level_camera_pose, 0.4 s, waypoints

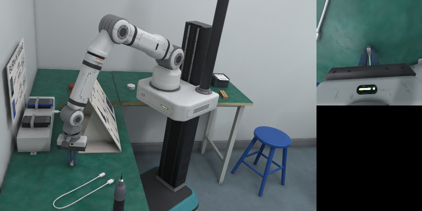R -258 816 1023, 0 100 1, -100 1 -4, 11. Base. Camera 828, 6 44 89, 99 -13 0
R435704506500600501400501496011 B500500500

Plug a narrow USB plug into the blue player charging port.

R430685506501600502400501507000
